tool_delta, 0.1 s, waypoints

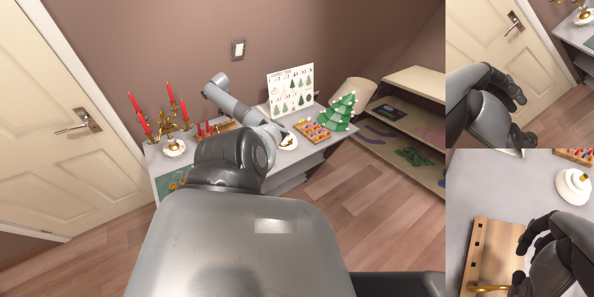R 12 541 702, -37 92 9, 93 36 7, 10, tips 17 28 107, 26 65 109, 6 44 75, -13 40 67. L -467 279 -130, -2 100 1, 39 1 -92, 39, tips 17 -19 124, 26 -75 125, 6 -75 125, -13 -40 67. Base. Head -84 50. Camera 689, 0 77 64, 100 0 0

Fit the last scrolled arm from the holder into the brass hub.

R495498516500500500499t500500500i500500500m500500499r500500499 L500499500500501500501t500500500i500500500m500500500r500500500 B500500500 E501500
